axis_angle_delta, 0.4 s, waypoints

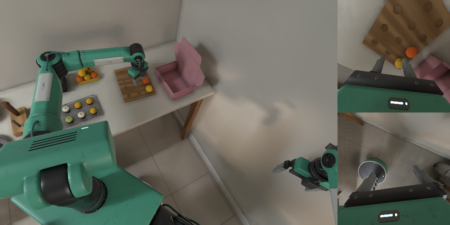R 448 -530 1123, 0 0 -100, 0 -100 0, 110. L 642 279 935, 1 0 -100, 99 -14 1, 51. Base. Camera 79 -161 1785, 48 19 -86, 50 -86 9

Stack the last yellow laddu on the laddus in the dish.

right position: 0.0 0.0 0.0; rotation: -0.17 -0.99 0.00 0.1
left position: 2.7 -4.8 -2.0; rotation: 0.02 0.01 1.00 2.5
base: 0.0 0.0 0.0
